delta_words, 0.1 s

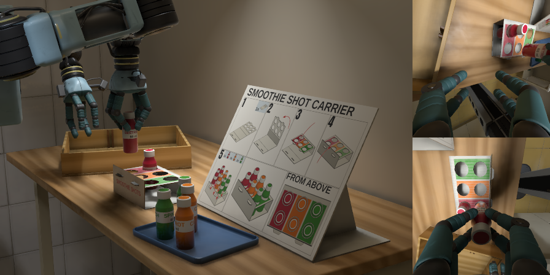R -193 298 1570, 0 100 -2, -86 -1 -51, 10, tips 19 -13 130, 19 14 130, -19 13 130, -19 -13 130. L -324 326 1691, 24 88 -41, 45 -47 -76, 47, tips 19 31 131, 19 -32 131, -19 -31 132, -19 31 131. Base. Camera 471, -1 21 98, 100 3 0

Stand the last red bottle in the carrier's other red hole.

R left 6 down 29 away 12 tipaway 1 close 10t500509496i500487494m500486494r500514494 L right 1 near 1t500500500i500500500m500499500r500500500 B500500500
